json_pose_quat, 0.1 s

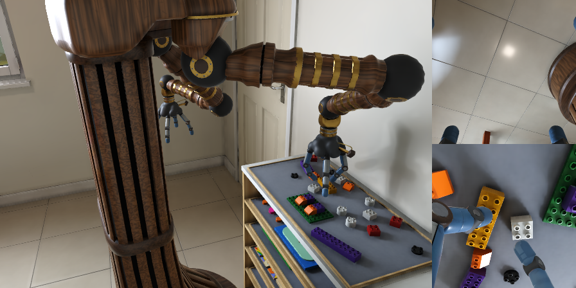R 592 -122 68, -1 0 -100, -79 62 0, 46, tips 0 -33 179, 145 0 159, 0 33 179, -146 0 157. L 250 731 15, -1 0 -100, 86 -50 0, 195, tips 0 110 179, 110 0 179, 0 -110 179, -110 0 179. Base. Camera -238 -1031 767, 36 83 -42, 91 -41 -4
{"right": {"position": [0.592, -0.122, 0.068], "rotation": [0.003, 0.436, -0.900, 0.000], "gripper": 0.046, "thumb": [0.000, -0.033, 0.179], "index": [0.145, 0.000, 0.159], "middle": [0.000, 0.033, 0.179], "ring": [-0.146, 0.000, 0.157]}, "left": {"position": [0.250, 0.731, 0.015], "rotation": [0.000, 0.867, 0.498, -0.003], "gripper": 0.195, "thumb": [0.000, 0.110, 0.179], "index": [0.110, 0.000, 0.179], "middle": [0.000, -0.110, 0.179], "ring": [-0.110, 0.000, 0.179]}, "base": [0.000, 0.000, 0.000]}

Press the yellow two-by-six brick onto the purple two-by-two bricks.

{"right": {"position": [0.617, -0.101, 0.060], "rotation": [0.000, 0.521, -0.854, 0.000], "thumb": [0.000, -0.032, 0.179], "index": [0.146, 0.000, 0.158], "middle": [0.000, 0.032, 0.179], "ring": [-0.146, 0.000, 0.158]}, "left": {"position": [0.251, 0.731, 0.014]}}
